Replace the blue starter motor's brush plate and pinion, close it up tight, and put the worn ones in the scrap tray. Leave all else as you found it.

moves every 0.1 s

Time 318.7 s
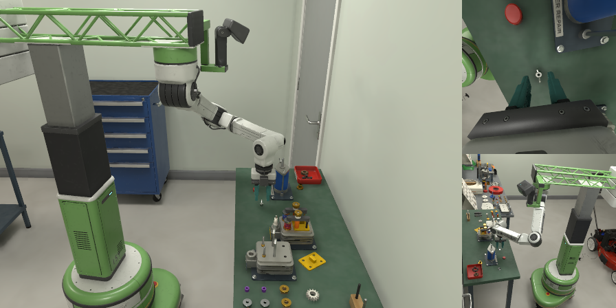C526 R536693540500600500600500496036e486625605

hold
R500508500
R500515500500500500482
R500517500
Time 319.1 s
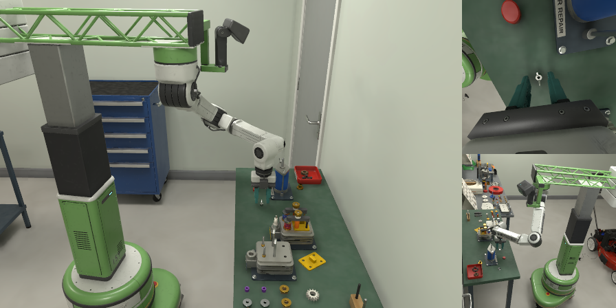C526 R536697540500600500600500496036e485626605

R500513500
R499508500
hold
hold
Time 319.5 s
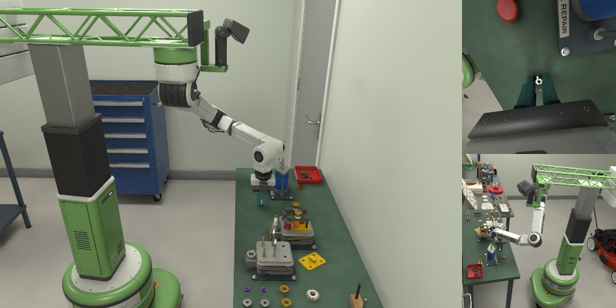C526 R536700540500600500600500496018e485628604

R500499500500500500482
hold
hold
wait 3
R500496500
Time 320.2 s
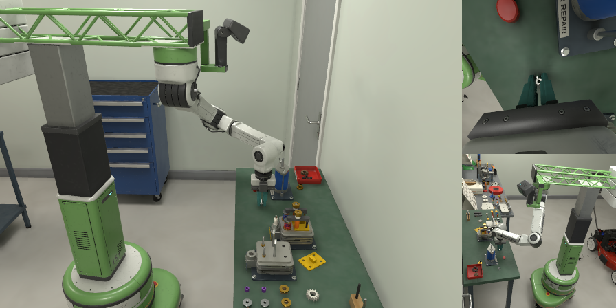C526 R536700540500600500600500496013e485628604

R501489500
R503475501
R505461503
R511453508
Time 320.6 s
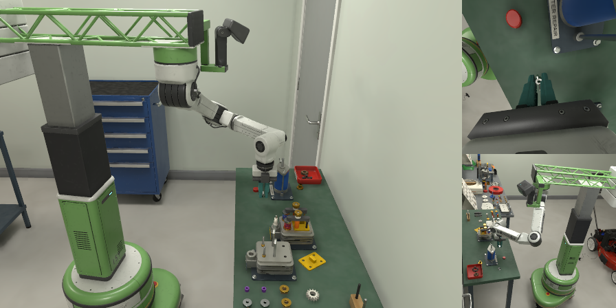C526 R538688541500600500600500496013e486624606

R518453512
R525456517
R530460520
R533465522
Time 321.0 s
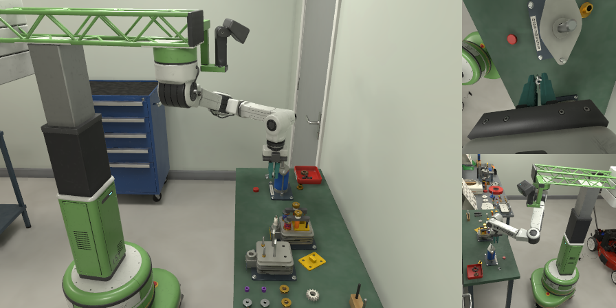C526 R549670548500600500600500496013e492613609

R534472522
R527485518
R518498512
R508503506
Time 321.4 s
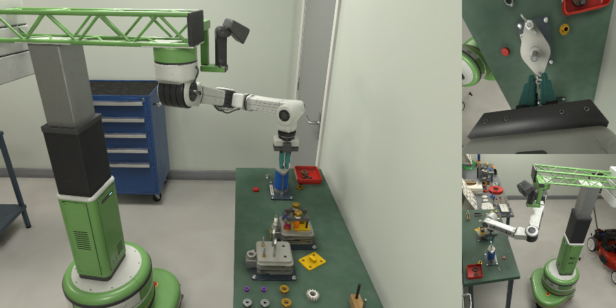C526 R559665555500600500600500496013e497608609

hold
hold
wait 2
R500503500
R500505500
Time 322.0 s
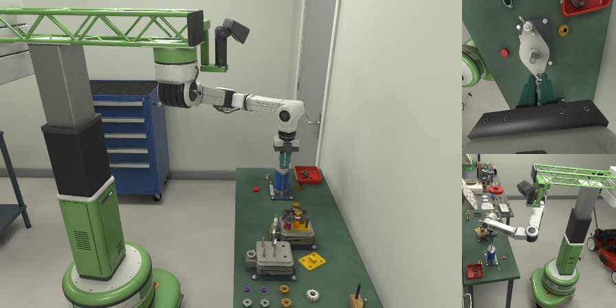C526 R559665555500600500600500496013e497608609

R500507500
R500507500
R500507500
R500507500
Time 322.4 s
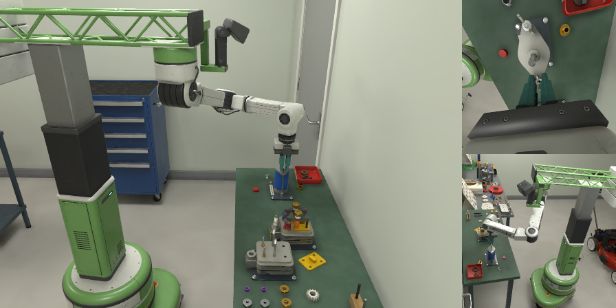C526 R559668555500600500600500496013e496610609

R500505500
hold
hold
R500501500500500500523
hold
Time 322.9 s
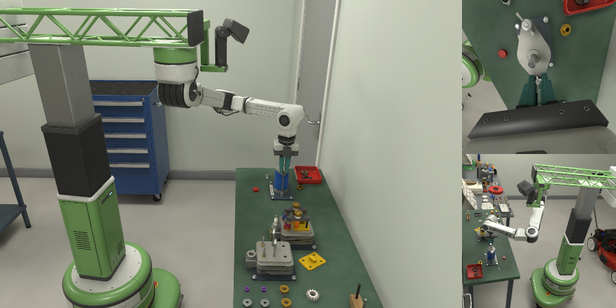C526 R559669555500600500600500496013e496610609

hold
hold
R500499500
hold
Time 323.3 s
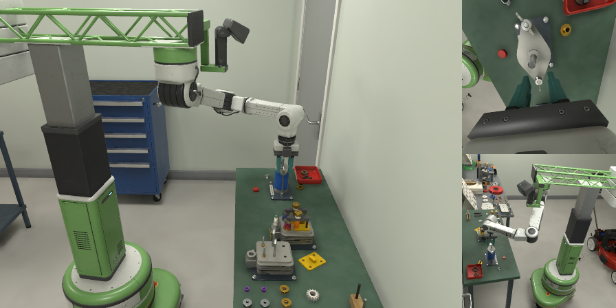C526 R559670555500600500600500496036e496610609

R502496500
R506492499
R507491505
R506495516
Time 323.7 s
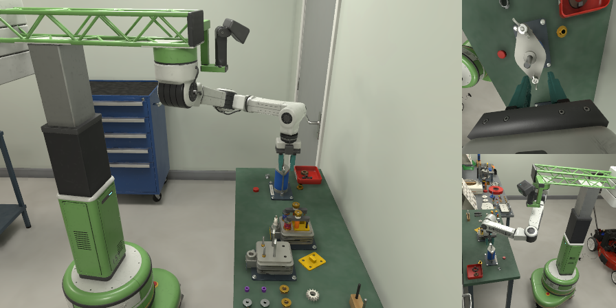C526 R561667557500600500600500496036e497609609

R509499519
R519500510e510494497
R521500495e518495493
R514500483
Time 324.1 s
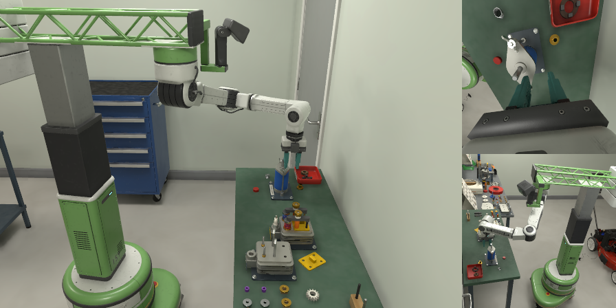C526 R568667559499600500600501496036e500607608

R504500475
R499499471
R491500477
R481500489
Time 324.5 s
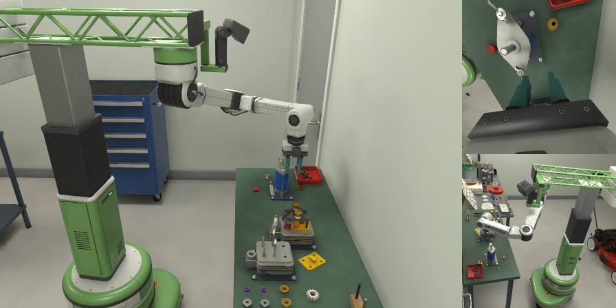C526 R566667549500600500600500496035e505609605

R478500504
R485500516
R495500525
R501500529
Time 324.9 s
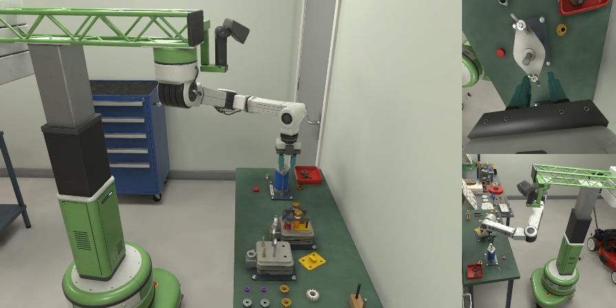C526 R561667556500600500600500496036e498609608

R509500523e496493505
R520500511e511493497
R522500496
R514499483
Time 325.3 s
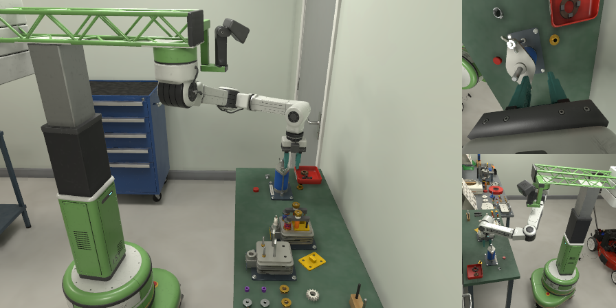C526 R568668559499600500600501496036e500607608

R504500474
R499499471
R491500477
R480500490
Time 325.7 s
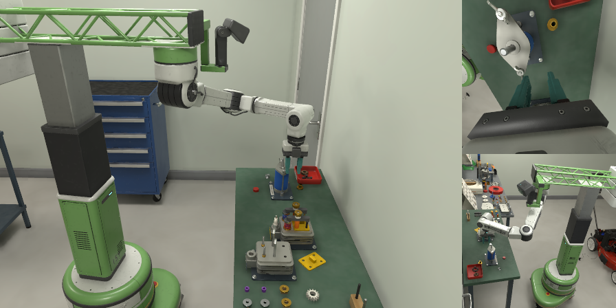C526 R566668549500600500600500496035e505609604

R478500504
R485500516
R495500525e484494511
R501500529
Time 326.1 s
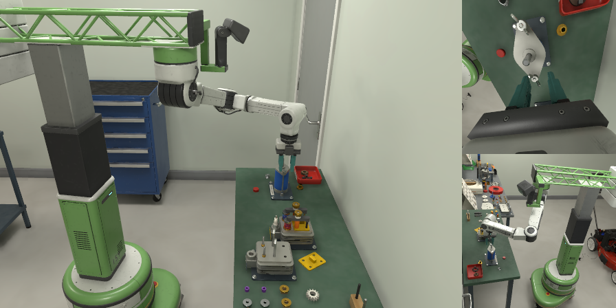C526 R561668556500600500600500496036e498609608

R509500523
R520500510
R522499496
R514499483
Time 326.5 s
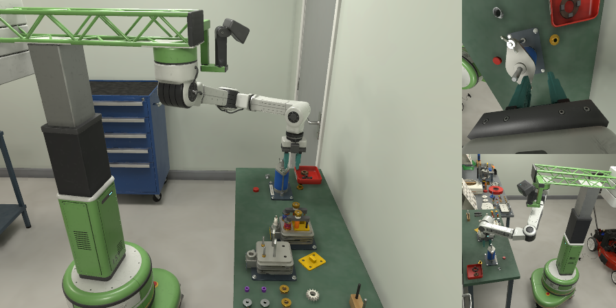C526 R568668559500600500600500496036e500607608

R504500475
R499500471
R491500476
R480500489
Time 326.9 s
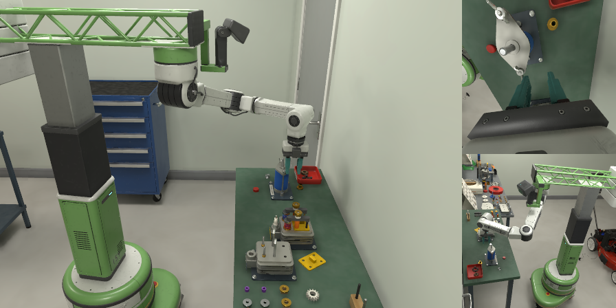C526 R566668549500600500600500496035e505609604

R478500504
R485500516e481497512
R495500525
R501500529
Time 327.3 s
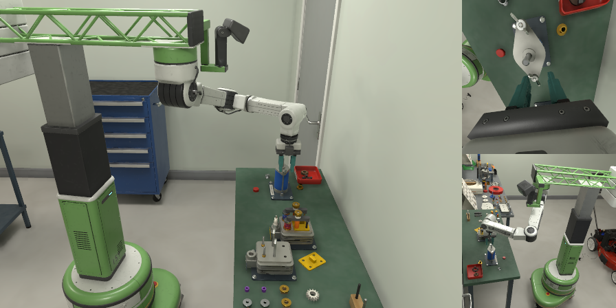C526 R561668556500600500600500496036e498608608

R509500523
R520499511
R522499496
R514499483
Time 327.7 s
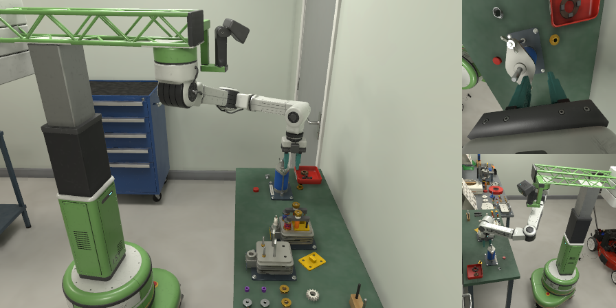C526 R568668559500600500600500496036e500607608

R504500475
R499500472
R491500477
R480500489e493501504
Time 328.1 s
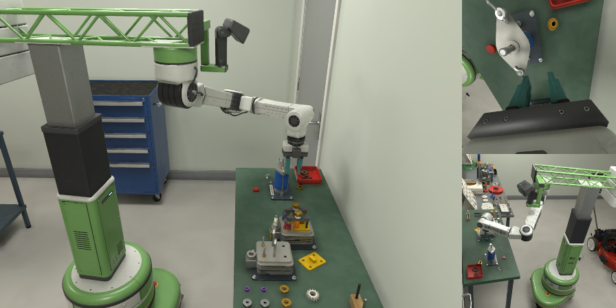C526 R566668549500600500600500496035e505609604

R478500504
R486500516
R494501519500492500500
R496503513500478500500
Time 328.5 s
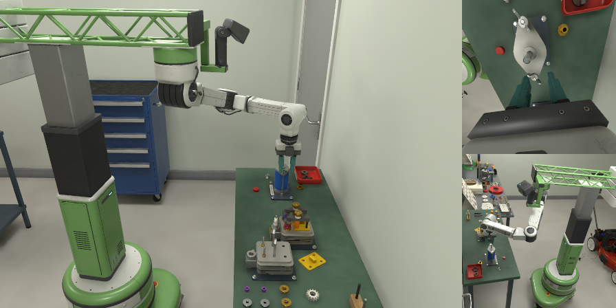C526 R561668555500600500600500505036e498609608

R495505504500468500500
R495505500500467500500
R496504500501475501464
R498501500501488501500
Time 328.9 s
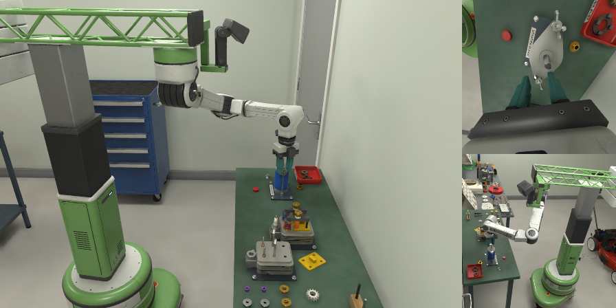C526 R559670555500600500590500544036e495615607

R500500500500497500500
hold
hold
hold
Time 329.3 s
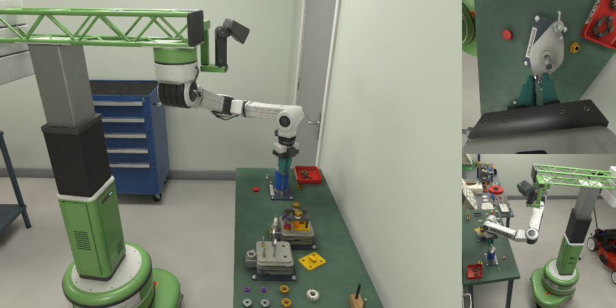C526 R559670555500600500590500545014e495615607

hold
hold
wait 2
R500500500500516500500e502491503
R500500500500532500500
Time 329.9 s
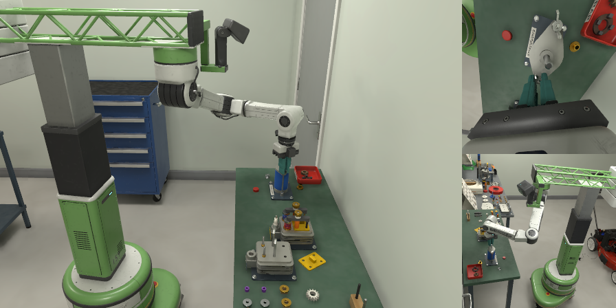C526 R559670555500600500593500537012e495614608

R500500500500541500500
R500500500500543500500
R500500500500544500500
R501500500500543499500
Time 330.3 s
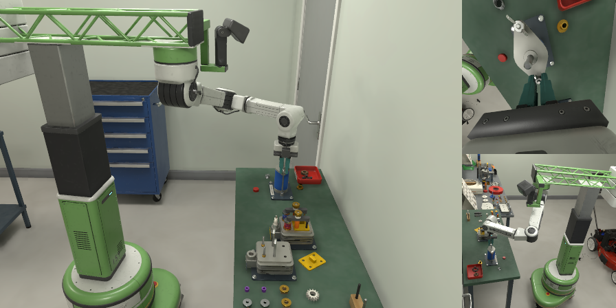C526 R559670555500600500597500477012e497608609

R501499500500541499500e504485504
R501499500500536500500
R501499500500523500500
hold
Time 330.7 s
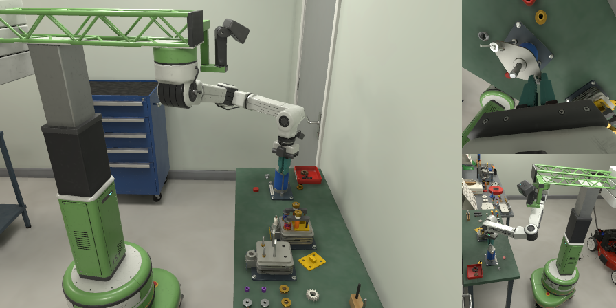C526 R559670555500600500576500435012e498604610

hold
hold
R501499500500502499514
hold
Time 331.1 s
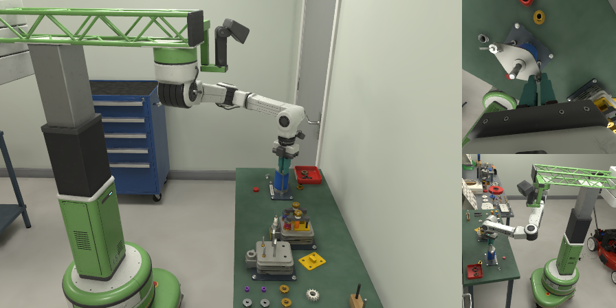C526 R559670555500600500575500433012e498604610

hold
hold
hold
R500500500500500500500
hold
